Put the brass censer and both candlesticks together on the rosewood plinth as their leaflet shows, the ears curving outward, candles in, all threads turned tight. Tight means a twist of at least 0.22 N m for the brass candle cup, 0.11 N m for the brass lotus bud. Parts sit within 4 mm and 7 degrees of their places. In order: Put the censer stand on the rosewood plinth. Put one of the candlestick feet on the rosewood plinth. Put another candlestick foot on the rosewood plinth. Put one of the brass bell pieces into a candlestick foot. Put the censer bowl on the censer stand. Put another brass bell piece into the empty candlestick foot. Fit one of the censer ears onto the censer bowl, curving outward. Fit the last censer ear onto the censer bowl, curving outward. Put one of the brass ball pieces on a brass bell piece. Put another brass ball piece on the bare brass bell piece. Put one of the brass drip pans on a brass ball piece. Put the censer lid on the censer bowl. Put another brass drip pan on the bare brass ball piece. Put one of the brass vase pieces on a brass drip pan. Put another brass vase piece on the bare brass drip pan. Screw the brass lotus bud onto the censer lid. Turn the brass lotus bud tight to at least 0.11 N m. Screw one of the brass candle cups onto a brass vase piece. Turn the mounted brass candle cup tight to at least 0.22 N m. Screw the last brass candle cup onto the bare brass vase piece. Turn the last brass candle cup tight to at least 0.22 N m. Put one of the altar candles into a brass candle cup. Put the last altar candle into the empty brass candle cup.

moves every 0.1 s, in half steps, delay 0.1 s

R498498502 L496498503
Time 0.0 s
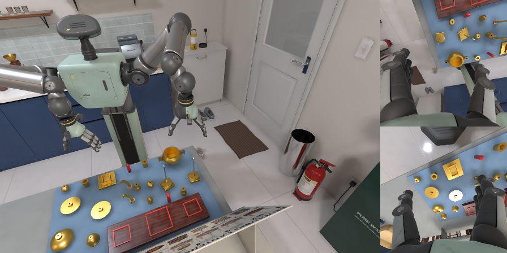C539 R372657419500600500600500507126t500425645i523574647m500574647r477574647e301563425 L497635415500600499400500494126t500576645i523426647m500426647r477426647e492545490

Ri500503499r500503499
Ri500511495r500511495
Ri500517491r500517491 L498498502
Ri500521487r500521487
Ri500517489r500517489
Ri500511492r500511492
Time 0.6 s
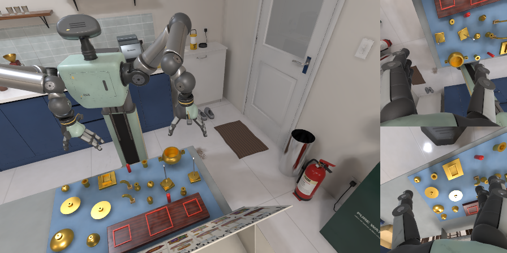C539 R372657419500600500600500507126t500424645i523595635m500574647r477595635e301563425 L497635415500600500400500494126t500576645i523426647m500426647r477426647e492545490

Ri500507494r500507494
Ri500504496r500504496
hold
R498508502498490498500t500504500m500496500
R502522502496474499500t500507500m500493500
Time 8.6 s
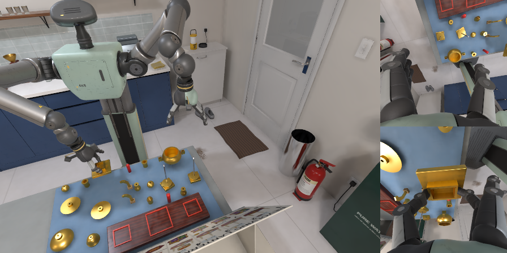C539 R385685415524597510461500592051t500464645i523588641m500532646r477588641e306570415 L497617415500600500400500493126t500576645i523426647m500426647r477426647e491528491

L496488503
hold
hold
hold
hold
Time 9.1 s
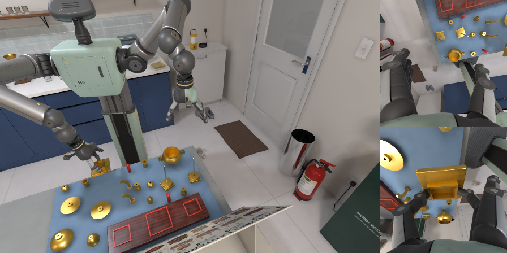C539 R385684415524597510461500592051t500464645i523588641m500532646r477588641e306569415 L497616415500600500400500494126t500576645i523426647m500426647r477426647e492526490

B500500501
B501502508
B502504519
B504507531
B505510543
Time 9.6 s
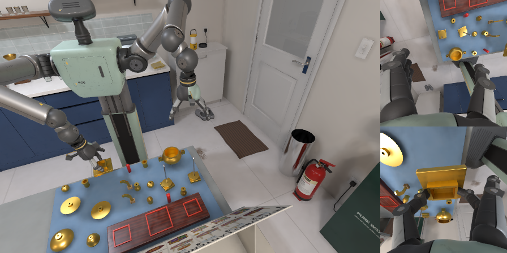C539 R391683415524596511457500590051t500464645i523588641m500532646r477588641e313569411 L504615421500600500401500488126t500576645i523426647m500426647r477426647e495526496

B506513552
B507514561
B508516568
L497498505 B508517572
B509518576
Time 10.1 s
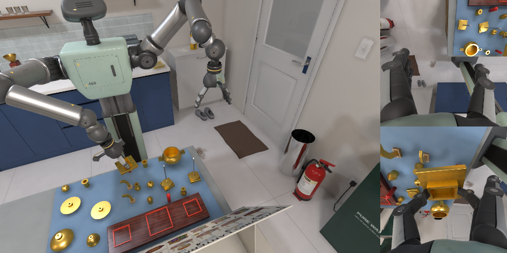C539 R420683419521596516439500579051t500464645i523588641m500532646r477588640e341569400 L530616447500600500405500468126t500576645i523426647m500426647r477426647e504526516

B509518578
B508518576
B508518575
B508516571
B507515564
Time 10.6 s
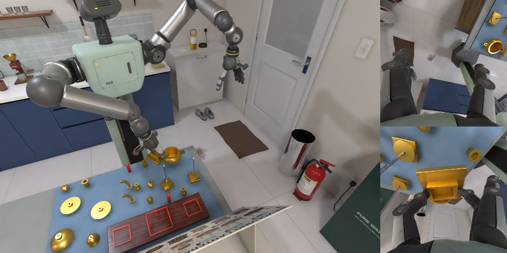C539 R461683436515597521417500556051t500464645i523588641m500532646r477588641e395568393 L556616497500600499420499440126t500576645i523426647m500426647r477426647e510526558

L494496499 B506513556
B506511547
B505508537
R496496499 B503506526
B501503514
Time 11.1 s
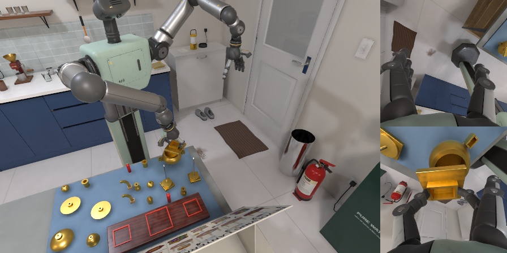C539 R480683449511597524409500542051t500464645i523588641m500532646r477588641e422568396 L563616525500600499431499428126t500576645i523426647m500426647r477426647e508526577

hold
hold
hold
hold
hold
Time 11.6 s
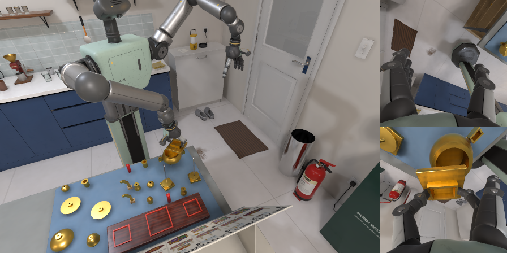C539 R480683450511596524409500542051t500464645i523588641m500532646r477588641e423569396 L563615526500600500431500427126t500576645i523426647m500426647r477426647e507526578

hold
hold
hold
hold
hold
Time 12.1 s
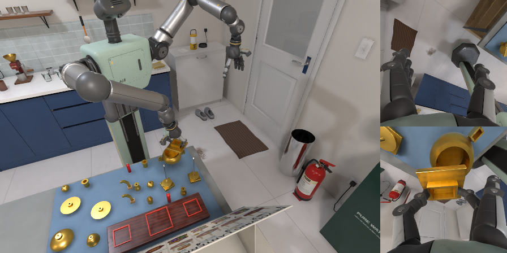C539 R480683450511597524409500542051t500464645i523588641m500532646r477588641e423569396 L563616526500600499431500427126t500576645i523426647m500426647r477426647e508526578

R498470500
R498442500
R498414500
R496400499500502500500
R493398487500510500500e461440500
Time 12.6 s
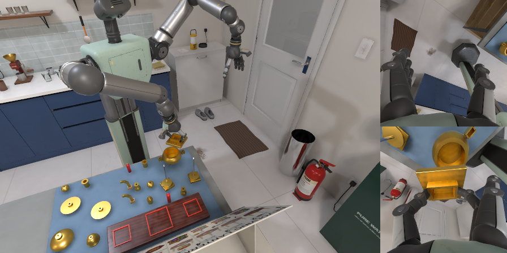C539 R480668450511597523409500542051t500464645i523588640m500532646r477588640e418559396 L563616526500600500431500427126t500576645i523426647m500426647r477426647e508526578

R490404469500522500500e450446494
R483440440502544500500e436474477
R480476412502562500500e431500465
R477502399502570500500e435516464
R477512399500572500500e442520469
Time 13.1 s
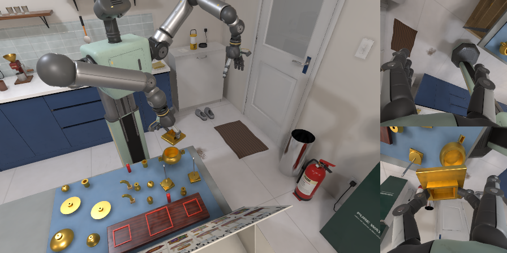C539 R477655435519596518431500572051t500464645i523588640m500532646r477588640e404552391 L563616526500600499431500427126t500576645i523426647m500426647r477426647e508526578

R476516403500574500500e450524474
R477516401500574500500e452522477
R478514403500572500500e459520482
R478514403500574500500e466520485
R478514403500572498500e475518489
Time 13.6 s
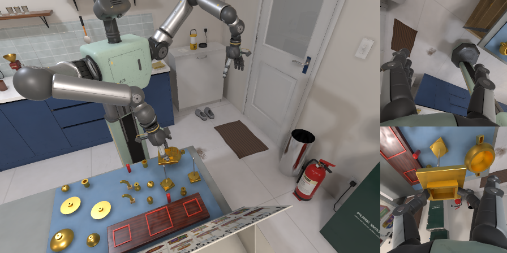C539 R472661404527596501500499600051t500464645i523588640m500532646r477588640e388559383 L563616526500600499431500427126t500576645i523426647m500426647r477426647e508526578

R479514400500574498500e480520490
R479516400500574500500e490522492
R479516400500574500500e494536489
R480514402498572500500e498536490
R478516404498572500500e509530494
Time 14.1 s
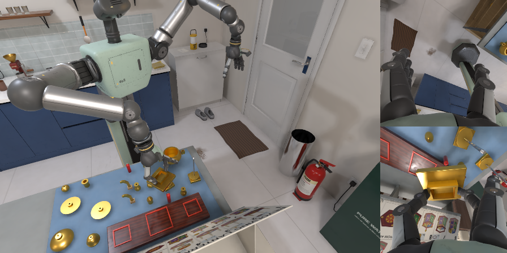C539 R467665379522596486559498581051t500464645i523588640m500532646r477588640e384565381 L563616526500600500431500427126t500576645i523426647m500426647r477426647e508526578

R481524408498570498500e522526497
R484538415498564498500e528530498
R488562441500544500500e535542499
R491584465500526500500e535552499
R496594489498510498500
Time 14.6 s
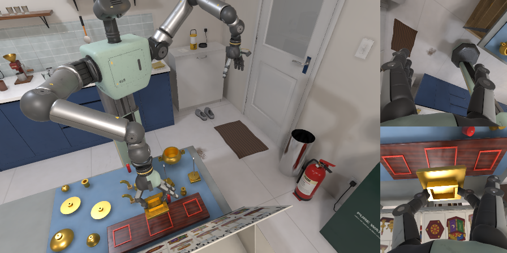C539 R464681357511597476593499538051t500464645i523588640m500532646r477588640e390577380 L563616526500600500431500427126t500576645i523426647m500426647r477426647e508526578

R496596499e518572498
R496582503e514564499
R496562503
R501528504
R499506504
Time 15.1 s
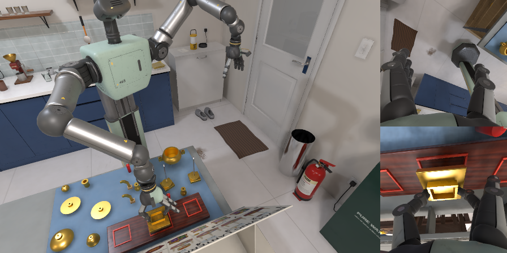C539 R463701356511596475593499536051t500464645i523588640m500532646r477588640e393590380 L563616526500600500431500427126t500576645i523426647m500426647r477426647e507527578

hold
R496494503
hold
hold
hold
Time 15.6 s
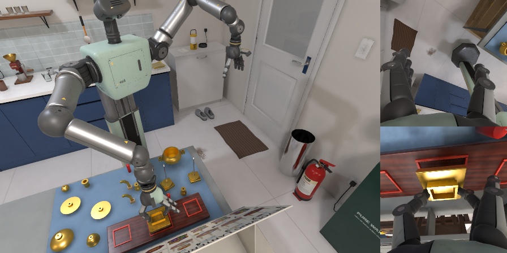C539 R463701356511596475593498536051t500464645i523588640m500532646r477588640e393590380 L563616526500600500431500427126t500576645i523426647m500426647r477426647e507527578

R498494502
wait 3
R499504504500500502500
R499512506
R499516506
R500512502
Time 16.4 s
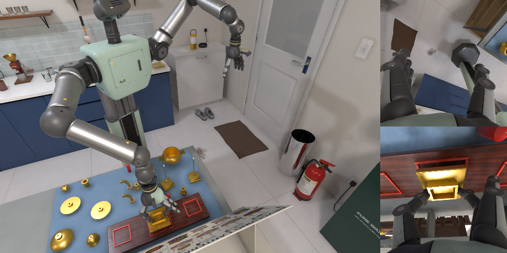C539 R464703357510596475593499536051t500464645i523588640m500532646r477588640e394591380 L563616526500600500431500427126t500576645i523426647m500426647r477426647e507527578

R498510502
R496506503500498500500
R496502501500494500500
R498498500500492500500
R498494500500494500500
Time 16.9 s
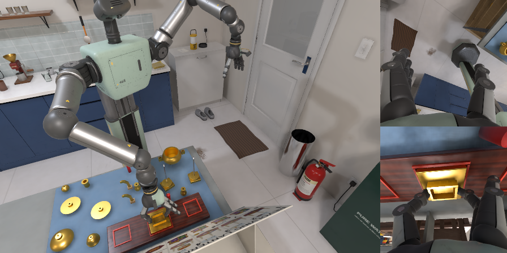C539 R464706358511596476592499538051t500464645i523588640m500532646r477588640e395593380 L563616526500600500431500427126t500576645i523426647m500426647r477426647e507527578

hold
R498496500
hold
R498498500t500521495m500469490
Rt500507499m500489498
Rt500499500m500500501
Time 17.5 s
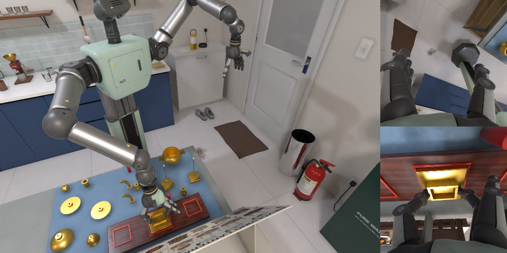C539 R464706358511596476592499540051t500464645i523588640m500533646r477588640e394593380 L563616526500600500431500427126t500576645i523426647m500426647r477426647e507527578

Rm500501500
hold
R498500500500500500500t500499500m500500499
Rt500498500m500502500
Rt500493500i500505497m500507500r500505497
R496496503t500492500i500506496m500508500r500506496
R495482507t500495500i500511492m500505500r500511492
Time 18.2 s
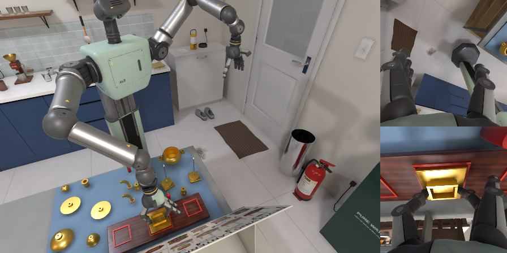C539 R464706357511596476591499540059t500460645i523589640m500537647r477589640e395593380 L563616526500600500431500427126t500576645i523426647m500426647r477426647e507527578

R494464509t500499500
R493446514i500507494r500507494
R492434520500502500500
R501422535e494456499
R511416551498502498500i500504496r500504496e507452503
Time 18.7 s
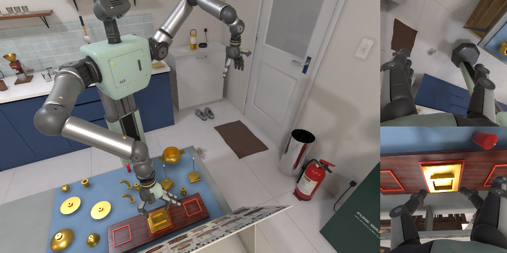C539 R463693361512596476592499540068t500456645i523598634m500542647r477598634e390584379 L563616526500600500431500427126t500576645i523426647m500426647r477426647e507526578

R526426568493502497500e522460508
R539444580493504497500e548474514
R548454582491504498500i500507494r500507494e566480521
R552458585491504498500e575480527
R552462585491504498500i500504496r500504496e581478534
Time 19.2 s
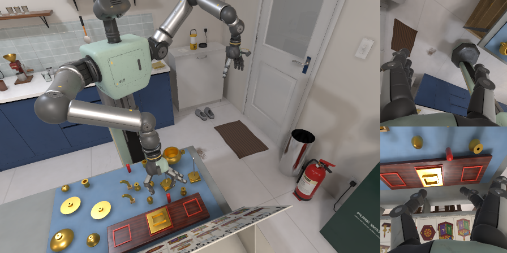C539 R472677380513594469593499537068t500456645i523600632m500542647r477600632e402576383 L563616526500600500431500427126t500576645i523426647m500426647r477426647e508526578

R552460585491504496500e587460547
R551460585491504496500e590444561
R551460585491504498500e590448569
R548462584491504498500e585454576
R550462584491504496500i500501500r500501500e579454586
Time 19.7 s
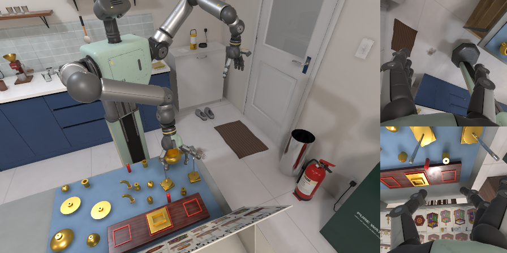C539 R485667401514591462594499534068t500456645i523602629m500542647r477602629e421566395 L563616526500600500431500427126t500576645i523426647m500426647r477426647e508526578

R550464584491504496500e576452599
R548474582491504498500e570464602
R541512569493502497500e565502585
R529558551496502499500e557544560
R514590526498500498500e543568532
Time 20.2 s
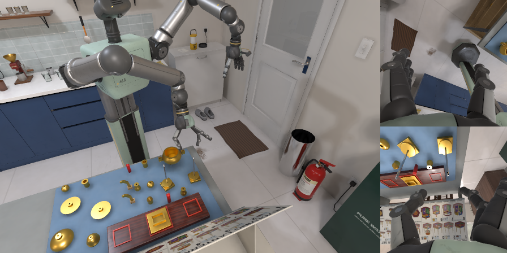C539 R500664424515587454595500531068t500456645i523603629m500542647r477603629e443560423 L563616527500600499431500427126t500576645i523426647m500426647r477426647e508526578

R501602506e532574518
R496602499e520586500
R496598501e515596495
R494584501e509586496
R496562501e503570493
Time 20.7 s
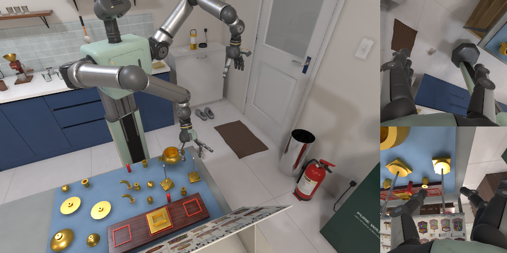C539 R501691426515587453595500531068t500456645i523603629m500542647r477603629e448582424 L563616526500600500431500427126t500576645i523426647m500426647r477426647e508526578

R496534499500500500500e499544494
Re498516498
hold
hold
R500514492
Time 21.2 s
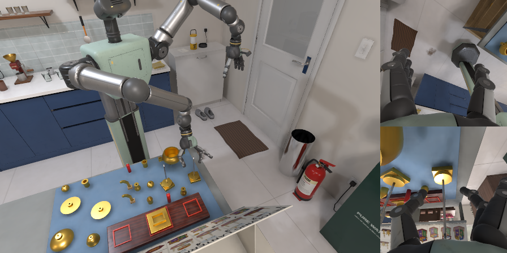C539 R501697426515587453595500530068t500456645i523603629m500542647r477603629e448587423 L563616526500600499431500427126t500576645i523426647m500426647r477426647e508526578

R502532481e494536493
R503544475e492550489
R503546473e490556490
R503538477e488554490
R502528481e491538494
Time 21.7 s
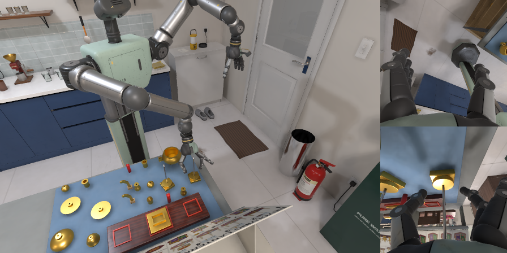C539 R502706421515587453595500530068t500456645i523603629m500542647r477603629e446596421 L563616526500600500431500427126t500576645i523426647m500426647r477426647e508526578

R501524485e493528497
R500518490e496524501
R499510494e498516502
Re500506502
hold
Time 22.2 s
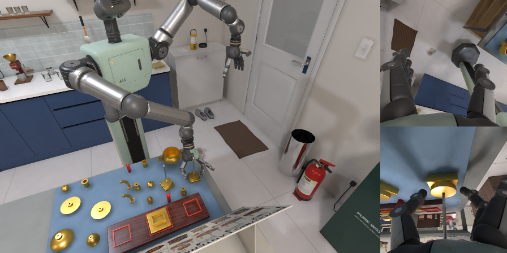C539 R503713418515587453595500530068t500456645i523603629m500542647r477603629e444603419 L563616526500600499431500427126t500576645i523426647m500426647r477426647e508526578

hold
Rt500502500m500498500
Rt500505500m500495500
R498496500
Rt500505500m500495500
Rt500505500m500495500
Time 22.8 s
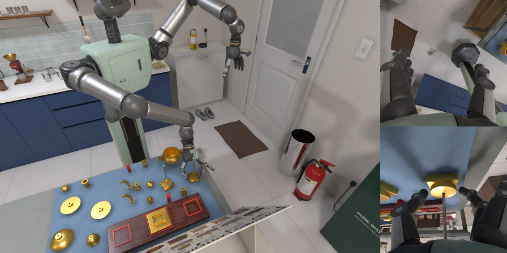C539 R503712418515587453595500530062t500459645i523603629m500538647r477603629e444603419 L563616526500600499431500427126t500576645i523426647m500426647r477426647e507526578

R496498501500498500500t500505500m500495500
Rt500505500m500495500
Rt500505500m500495500
Rt500505500m500499500
Rt500504499i500499501m500493498r500499501
Rt500512498i500496503m500480495r500496503
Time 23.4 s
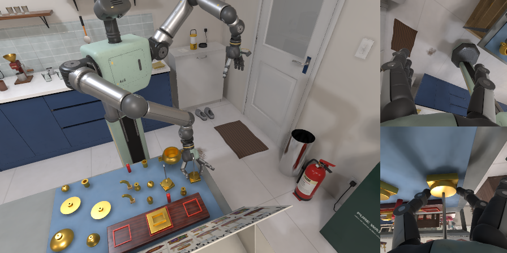C539 R503712418516587453595500531049t500466645i523602629m500532646r477602629e444603419 L563616526500600500431500427126t500576645i523426647m500426647r477426647e507526578

R498498500500498500500t500520495i500494505m500468489r500494505
Rt500521494i500494505m500467488r500494505
Rt500523493i500494505m500467488r500494505
Ri500494505r500494505
Ri500493505r500493505
Ri500493505r500493505
